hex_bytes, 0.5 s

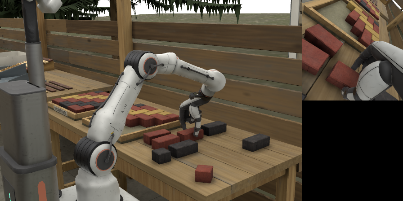R 164 584 1698, 0 100 0, -58 0 82, 34, tips 22 28 177, 21 104 178, 9 62 105, -14 57 94, -31 56 85. Base. Camera 630, -1 25 97, 100 3 0

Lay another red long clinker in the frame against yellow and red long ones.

8017FD80A800800800E0D8259A076D8416767778047FF7B98018007C78098077CC800800800
